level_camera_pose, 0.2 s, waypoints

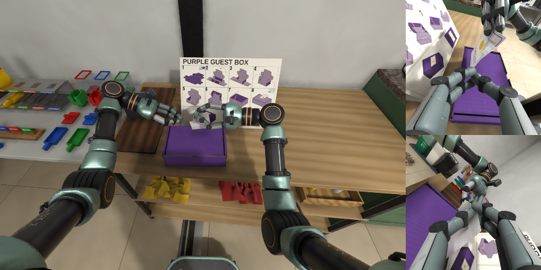R -21 416 437, -97 15 21, -1 -84 54, 0, tips 0 -5 145, 12 5 147, -12 3 146. L -105 467 468, 88 46 -8, -2 -14 -99, 0, tips 0 5 144, 12 -4 146, -12 -3 146. Base. Head 1 50. Camera 1411, -1 77 64, 100 2 0
R495604359403515521499416554000t500500500i500500500m500500500 L474617367588546492498486401000t500500500i500500500m500500500 B500500500 E500500

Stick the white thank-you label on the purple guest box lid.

R495606358403509524501407536000t500505498i500494497m500494498 Lm500501500
